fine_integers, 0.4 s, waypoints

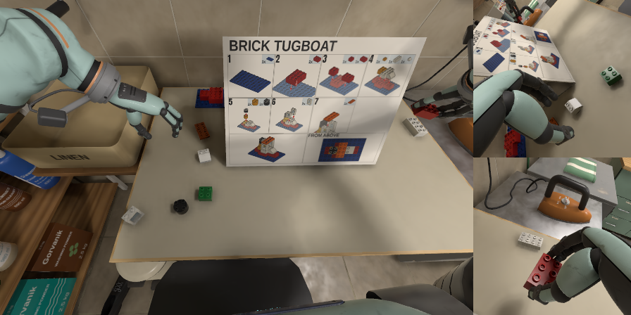R 429 -514 1040, 46 9 -88, -22 -95 -22, 42, tips 13 8 105, 17 63 106, 3 63 106. L 410 119 1039, 0 0 -100, -9 100 0, 42, tips 12 -12 104, 18 -66 105, 3 -67 105. Base. Camera 145 -9 1335, 54 -7 -84, -11 -99 2
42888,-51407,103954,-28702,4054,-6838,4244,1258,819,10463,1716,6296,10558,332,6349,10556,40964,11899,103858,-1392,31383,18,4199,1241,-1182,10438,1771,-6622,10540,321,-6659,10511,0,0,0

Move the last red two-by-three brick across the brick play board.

35338,-44521,102661,-27926,11490,-5313,2822,1368,2519,10275,1686,5130,10348,356,5720,10429,40924,11843,103920,-1393,31377,14,4241,1252,-1102,10438,1774,-6618,10538,275,-6617,10507,-2,0,-1
